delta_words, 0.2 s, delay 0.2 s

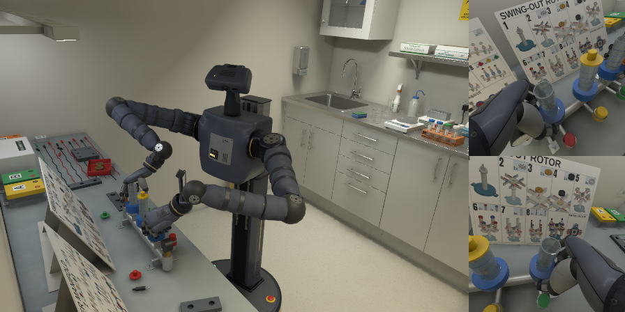R -344 686 1195, 5 91 -41, -99 0 -11, 32, tips 15 15 124, 15 80 125, 6 44 64, -9 41 58, -21 41 52. L -226 686 1017, -14 91 38, 93 -1 36, 32, tips 16 -14 125, 15 -79 126, 6 -44 65, -9 -41 58, -21 -40 53. Base. Camera 793, 1 38 93, 100 -4 0

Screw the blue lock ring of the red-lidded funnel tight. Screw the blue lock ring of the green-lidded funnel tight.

R right 4 near 1 cw 43 close 15t500518497i501481497m500501498r499501499l500500500 L left 4 down 1 away 1 cw 43 close 15t499484498i502518497m500499498r499499499l500498498 B500500500
